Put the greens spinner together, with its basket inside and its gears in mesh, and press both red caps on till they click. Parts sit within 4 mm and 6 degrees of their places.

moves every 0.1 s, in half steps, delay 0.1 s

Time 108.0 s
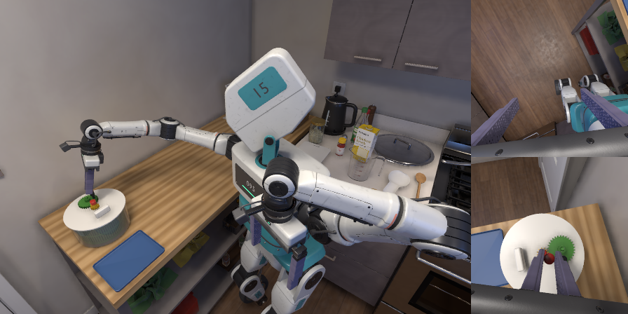C535 R346681452472594481445501583021e424641504 L520649348500600500446500584128e591600332

R482514519501494502500
R494510508
hold
hold
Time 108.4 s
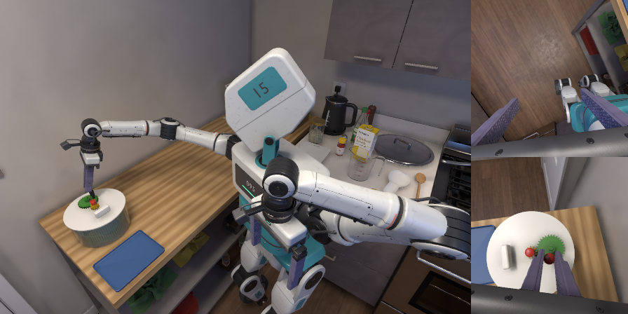C535 R343683456472594480441500581021e424642505 L520649348500600500446500584128e591600332

hold
R488500493
R476502488
R475508486
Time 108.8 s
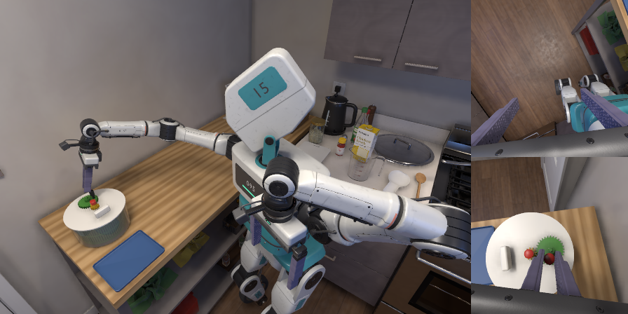C535 R341683455472594479441500581021e424642504 L521649348500600500446500584128e591600332

R479516491
R488524495500498500500
R496530499
R500530500500500500500
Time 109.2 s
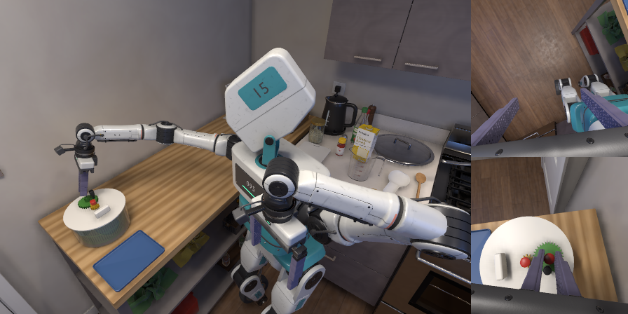C535 R338687453473594479441500580021e422642498 L520649348500600500446500584128e591600332

R500526500
R500522500
R500522500
R500520500
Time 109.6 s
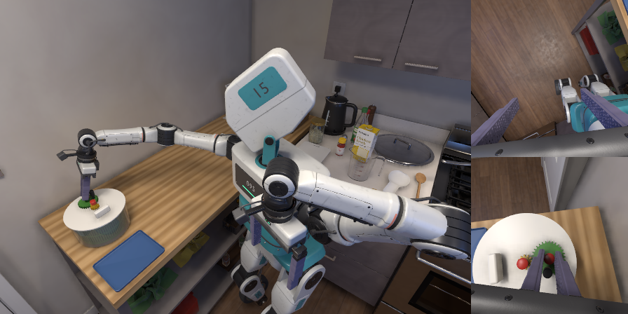C535 R338693453473594480441500581021e422645499 L520649348500600500446500584128e591600332

R500524500
R500532500
R500538500
R501538502
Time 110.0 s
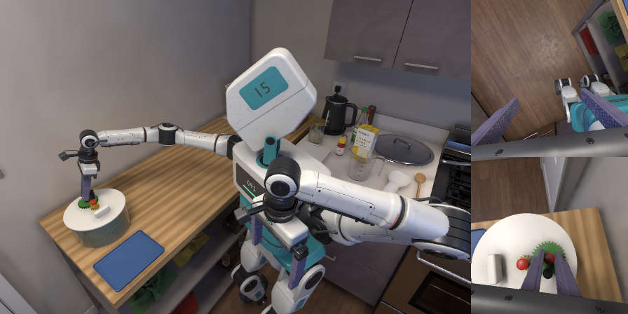C535 R338693453471593479441500581022e422646501 L521649348500600500446500584128e591600332

hold
R501532502
hold
R501530502
R501522502
R501512502
R500506500
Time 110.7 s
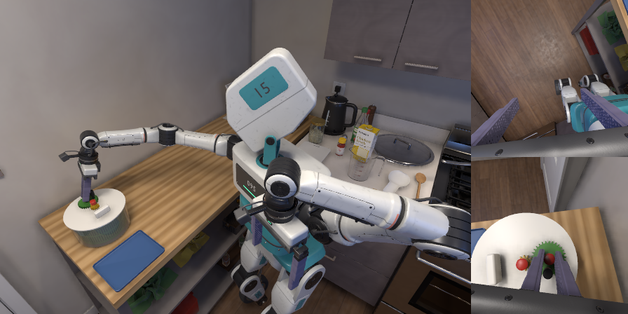C535 R338694453471593479441500581021e422646501 L521649348500600500446500584128e591600332

R500502500501500498511
hold
R500500500
hold
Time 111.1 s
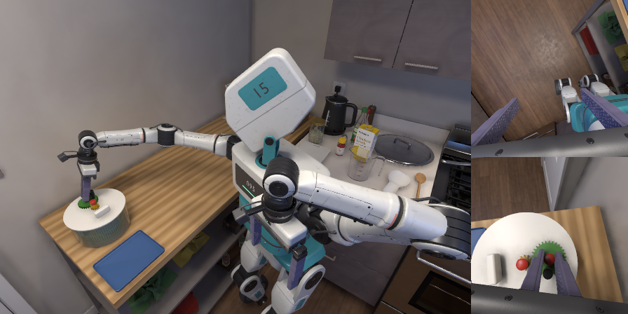C535 R338694453473594480441500581031e422646500 L521649348500600500446500584128e591600332

R500498500
R500494500
R500486500
R500476500
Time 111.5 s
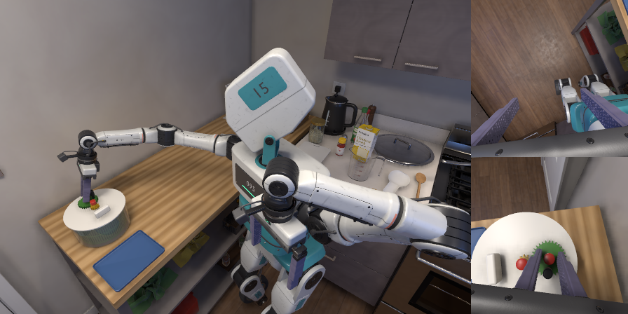C535 R338694453473594480441500581032e422646499 L520649348500600500446500584128e591600332

R500470500
R497478497
R493488496
R493496496
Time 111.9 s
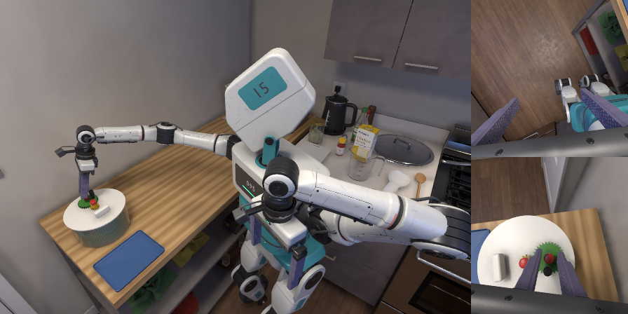C535 R338688453473594480441500581032e422643497 L521649348500600500446500584128e591600332

hold
hold
R501502502500500500468
hold
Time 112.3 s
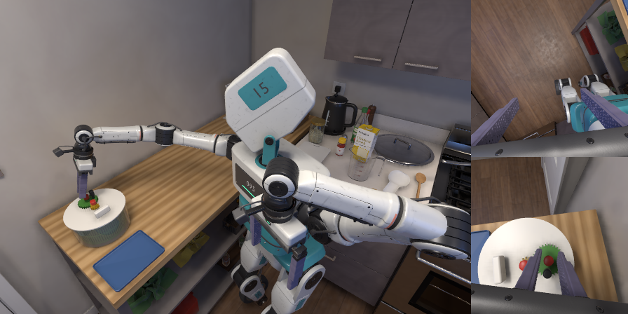C535 R337688452473594480441500581032e422643496 L520649348500600500446500584128e591600332

R500500500
hold
hold
hold
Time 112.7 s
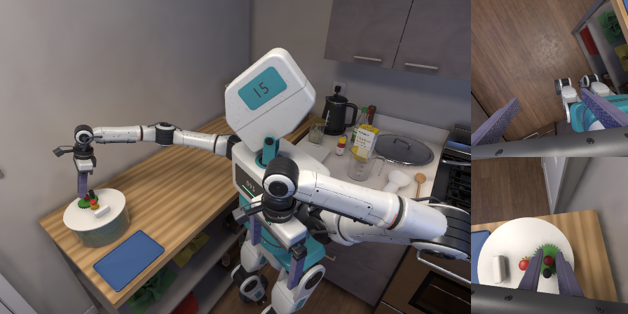C535 R337688452473594480441500580016e422643496 L520649348500600500446500584128e591600332

R500502500
R500508500
R500516500
R500522500
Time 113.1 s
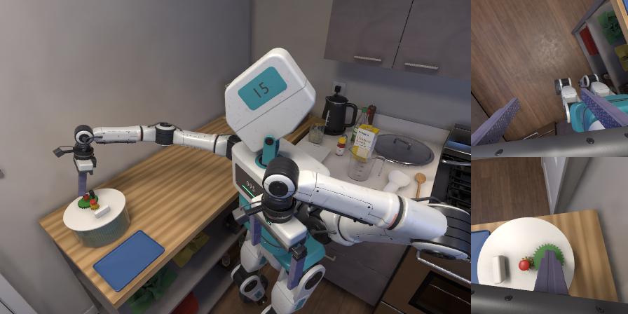C535 R337688452473594480441500580000e422643496 L521649348500600500446500584128e591600332

R501524502
R501534502
R500544500
R501552502
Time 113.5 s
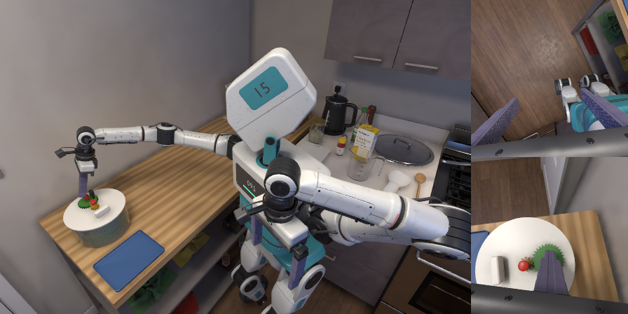C535 R337689452471593479441500581000e422644498 L521649348500600500446500584128e591600332

R500558500
hold
hold
hold
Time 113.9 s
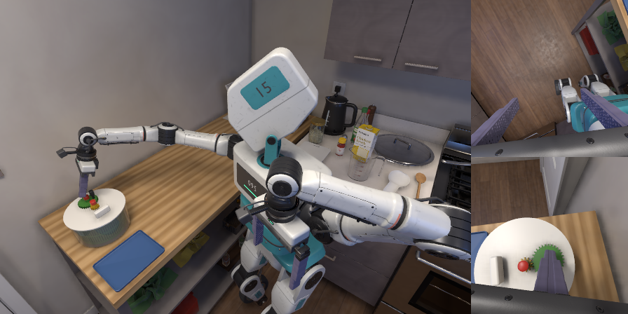C535 R337690452470593478441500581000e422645499 L522649348499600500446500584128e591600332

R500540500
R500522500
R500498500
R502474499
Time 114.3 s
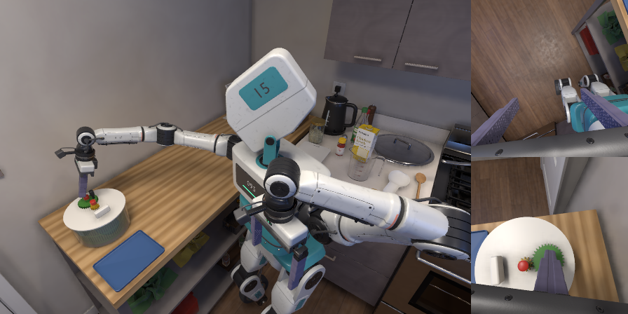C535 R337690452472594479441500581000e422644497 L521649348500600500446500584128e591600332

R508440500498500501500
R521420502497500505540
R546426508495500505540
R570442512495500505540e529490590
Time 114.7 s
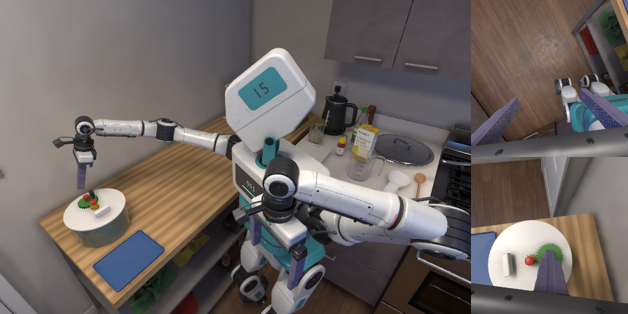C535 R340676453471593478441500580000e422639498 L521649348500600500446500584128e591600332

R581460515495500505540
R583476515497500505540
R563488510497500503540
R539496506498500501522
